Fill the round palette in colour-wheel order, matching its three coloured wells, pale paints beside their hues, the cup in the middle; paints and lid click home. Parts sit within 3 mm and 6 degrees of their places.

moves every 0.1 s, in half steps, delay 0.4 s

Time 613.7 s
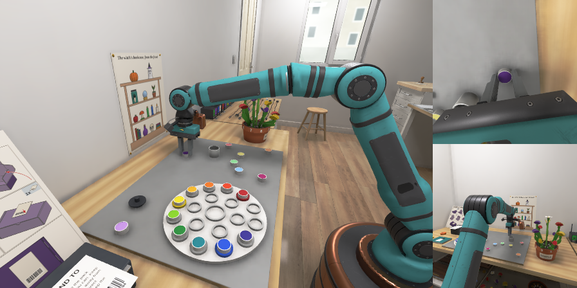C525 R470595436500600500406500535028

R517446475499496502500
R532446449499492502500
R552458421500490500500
R561474406500488500500
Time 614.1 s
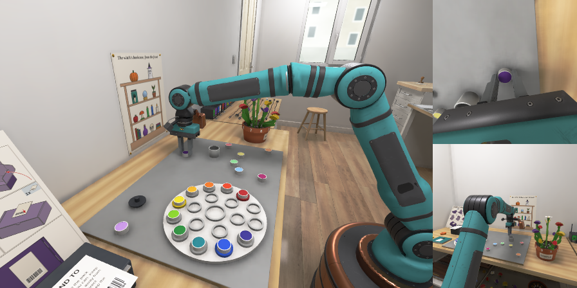C525 R470593436500600500407500536028

R566488397500488500500
R564494395498488499500
R566496394498490499500
R567498395498490499500
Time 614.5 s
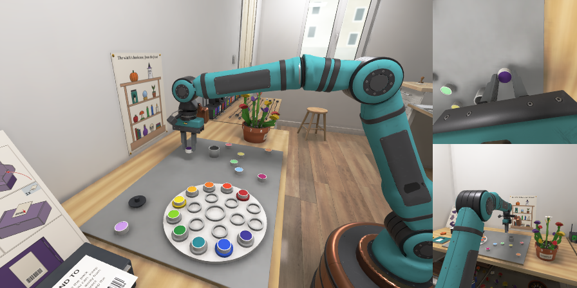C525 R476585426500600500405500531028

R567498395500490500500
R567496395500488500500
R567496395500488500500
R567496395498488499500
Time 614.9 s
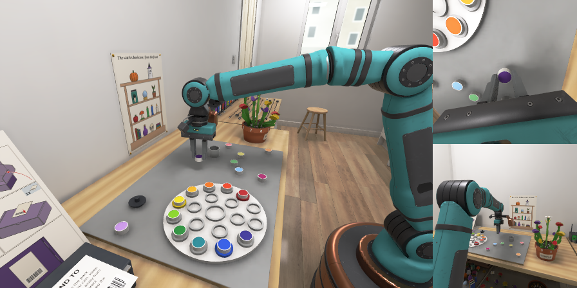C525 R487584407500600500403500524028

R567496395497490500500
R566496394497490500500
R567496395500490500500
R567498395500488500500
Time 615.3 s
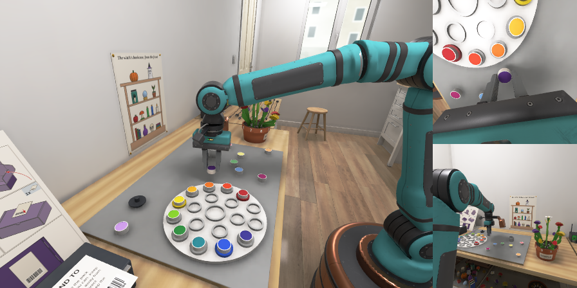C525 R499584388500600501402500517028

R567498395500488500500
R566498397498490499500
R561500403498490499500
R554504415498490499500
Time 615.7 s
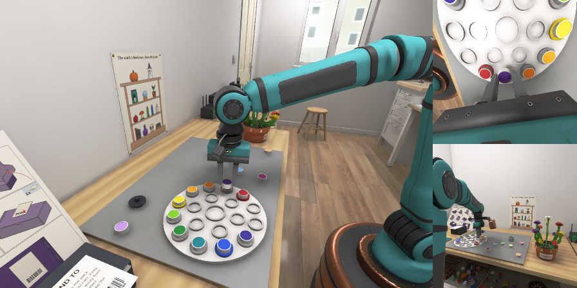C525 R511584369500600501401500511028

R541510435497488500500
R529512457497490500500
R516508477
R507502491500496500500
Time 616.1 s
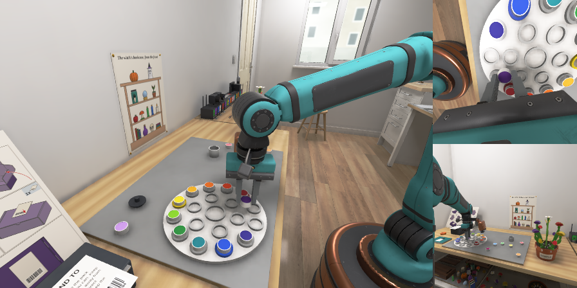C525 R522585350500600501400500504028

hold
hold
hold
R503508500
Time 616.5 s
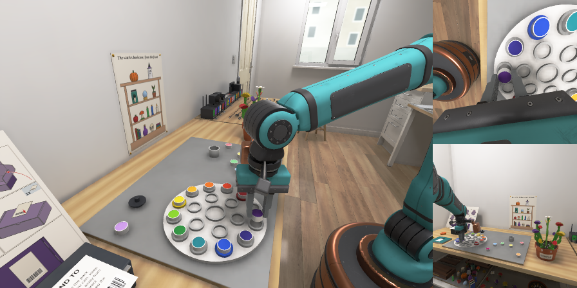C525 R527587343500600500400500499028

R503520500
R503528500
R502530501
R502532501
R502536501
